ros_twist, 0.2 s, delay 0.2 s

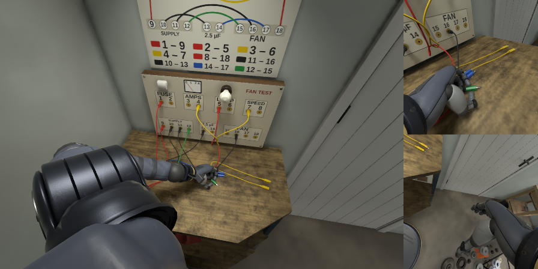R 360 -193 160, -14 -6 -99, 98 10 -14, 96, tips 15 -12 123, 21 106 124, 4 106 125, -13 107 122, -28 104 102. L 408 335 -2, 21 -43 -88, -96 -28 -9, 6, tips 17 -32 106, 18 -63 108, 6 -43 74, -10 -40 66, -22 -39 59. Base. Head 49 46. Camera 102 61 729, 46 53 -72, 76 -65 0

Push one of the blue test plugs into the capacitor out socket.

right_twist: {linear: {x: 0.000, y: 0.000, z: 0.000}, angular: {x: 0.00, y: 0.00, z: 0.00}}
right_gripper: {position: 0.096}
right_thumb: {thumb_x: 0.000, thumb_y: 0.000, thumb_z: 0.000}
right_index: {index_x: 0.000, index_y: 0.000, index_z: 0.000}
right_middle: {middle_x: 0.000, middle_y: 0.000, middle_z: 0.000}
right_ring: {ring_x: 0.000, ring_y: 0.000, ring_z: 0.000}
right_little: {little_x: 0.000, little_y: 0.000, little_z: 0.000}
left_twist: {linear: {x: 0.000, y: 0.000, z: 0.000}, angular: {x: 0.00, y: 0.00, z: 0.00}}
left_gripper: {position: 0.009}
left_thumb: {thumb_x: 0.000, thumb_y: 0.000, thumb_z: 0.000}
left_index: {index_x: 0.000, index_y: 0.000, index_z: 0.000}
left_middle: {middle_x: 0.000, middle_y: 0.000, middle_z: 0.000}
left_ring: {ring_x: 0.000, ring_y: 0.000, ring_z: 0.000}
left_little: {little_x: 0.000, little_y: 0.000, little_z: 0.000}
cmd_vel: {linear: {x: 0.000, y: 0.000}, angular: {z: 0.00}}
head: {pan: 0.00, tilt: 0.00}
